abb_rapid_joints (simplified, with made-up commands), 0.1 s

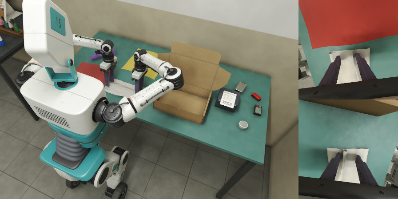R joints 106 37 -111 101 -71 82 -32, 419 -168 25, -17 0 -98, -98 -1 17, 46. L joints 98 18 -101 92 108 -84 -18, 411 41 25, -18 0 -98, 98 1 -18, 45. Torso joints 258. Base. Camera -360 -579 1018, 58 25 -77, 40 -91 1
T_ROB_R: MoveAbsJ [105.7,37.0,-111.0,100.8,-70.7,81.7,-32.0], v10, fine, tool0;
T_ROB_R: g_MoveTo 45.5;
T_ROB_L: MoveAbsJ [98.4,18.1,-101.1,91.8,107.7,-84.3,-18.1], v10, fine, tool0;
T_ROB_L: g_MoveTo 45.5;
Set_torso [257.9];
Set_base [0.0,0.0,0.0];

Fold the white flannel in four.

T_ROB_R: MoveAbsJ [106.1,36.9,-110.6,100.2,-70.3,82.4,-32.3], v60, fine, tool0;
T_ROB_L: MoveAbsJ [98.7,18.1,-100.8,91.4,108.0,-84.9,-18.4], v60, fine, tool0;
Set_base [-0.1,0.0,0.0];
